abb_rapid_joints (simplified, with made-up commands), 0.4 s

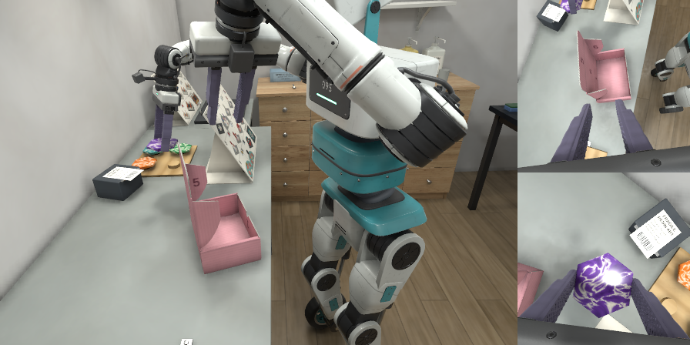R joints 117 48 -115 90 -80 73 31, 566 -284 208, 25 3 -97, 13 -99 0, 85. L joints 108 43 -63 84 -65 107 -36, 460 174 423, 8 -42 -90, -100 0 -9, 38. Torso joints 396. Base. Camera 597 757 625, -28 -83 -48, -94 34 -4
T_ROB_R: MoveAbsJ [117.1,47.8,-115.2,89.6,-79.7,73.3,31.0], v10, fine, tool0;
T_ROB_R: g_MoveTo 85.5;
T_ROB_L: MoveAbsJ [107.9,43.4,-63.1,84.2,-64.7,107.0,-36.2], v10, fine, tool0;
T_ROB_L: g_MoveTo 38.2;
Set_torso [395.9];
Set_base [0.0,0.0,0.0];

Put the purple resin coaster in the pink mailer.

T_ROB_R: MoveAbsJ [122.5,47.3,-113.7,103.7,-79.3,76.5,48.0], v300, fine, tool0;
T_ROB_R: g_MoveTo 71.0;
T_ROB_L: MoveAbsJ [107.8,43.4,-63.1,84.3,-64.7,106.9,-36.2], v10, fine, tool0;
